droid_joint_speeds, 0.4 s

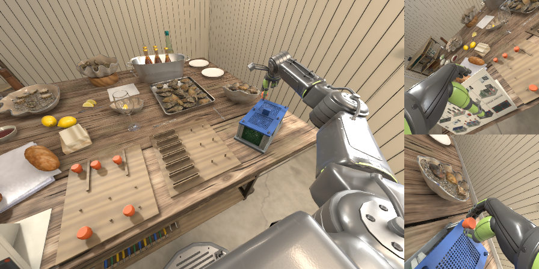R joints 84 58 -74 47 55 -65 34, 588 -630 152, -3 -8 -100, 74 -68 3, 23, tips 16 25 124, 25 63 125, 8 63 125, -10 43 56, -22 42 51. L joints 113 93 -71 118 -87 93 -154, 354 412 324, 1 -1 -100, -100 0 -1, 96, tips 15 12 123, 21 -106 124, 4 -106 125, -13 -107 122, -28 -104 102. Torso joints 334. Base. Camera 95 -35 545, 64 -30 -71, -42 -91 0

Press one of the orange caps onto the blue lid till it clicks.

[0.03, 0.00, 0.01, 0.00, -0.01, -0.04, -0.02, 0.91, 0.000, 0.000, 0.000, 0.000, 0.000, 0.000, 0.000, 0.000, 0.000, 0.000, 0.000, 0.000, 0.000, 0.000, 0.000, 0.00, 0.00, 0.00, 0.00, 0.00, 0.00, 0.00, 0.00, 0.000, 0.000, 0.000, 0.000, 0.000, 0.000, 0.000, 0.000, 0.000, 0.000, 0.000, 0.000, 0.000, 0.000, 0.000, 0.000, 0.000, 0.000, 0.000]
